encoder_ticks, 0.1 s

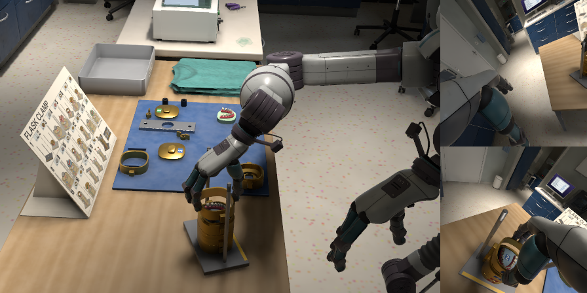R joints 105 18 -75 100 48 -84 60, 747 151 159, -1 0 -100, 96 30 0, 80, tips 22 7 153, 33 108 155, 9 108 155. L joints 83 111 -38 136 81 -73 58, 476 492 322, 1 0 -100, -92 -39 -1, 119, tips 22 14 152, 30 -130 154, 6 -130 154. Torso joints 434. Base. Camera 792 1243 1019, -4 -84 -54, -100 2 4
3243,2248,1191,3183,2591,1089,2735,80,22,7,153,33,108,155,9,108,155,2990,3309,1621,3593,2973,1217,2705,119,22,14,152,30,-130,154,6,-130,154,434,0,0,2048

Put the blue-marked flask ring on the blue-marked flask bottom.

3239,2249,1190,3184,2586,1092,2736,65,23,30,152,32,95,154,9,97,153,2990,3309,1621,3593,2973,1217,2705,119,22,14,152,30,-130,154,6,-130,154,434,0,0,2048
